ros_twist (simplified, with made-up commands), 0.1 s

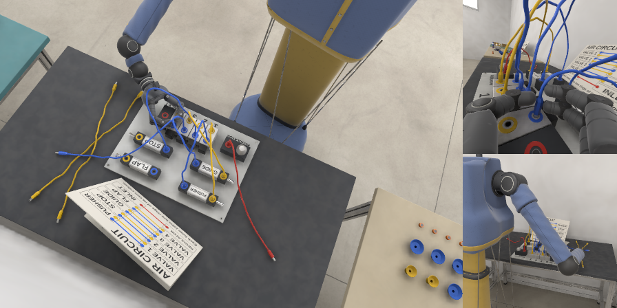R 582 -275 88, 34 93 -11, 94 -33 13, 12, tips 0 -18 159, 15 16 160, -15 16 160. Base. Camera 951 110 1251, -32 -10 -94, -56 82 10

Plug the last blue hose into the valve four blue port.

twist: {linear: {x: 0.000, y: 0.000, z: 0.000}, angular: {x: 0.00, y: 0.00, z: 0.00}}
gripper: {position: 0.004}
thumb: {thumb_x: 0.000, thumb_y: 0.000, thumb_z: 0.000}
index: {index_x: 0.000, index_y: -0.010, index_z: 0.001}
middle: {middle_x: 0.000, middle_y: -0.012, middle_z: 0.000}
cmd_vel: {linear: {x: 0.000, y: 0.000}, angular: {z: 0.00}}
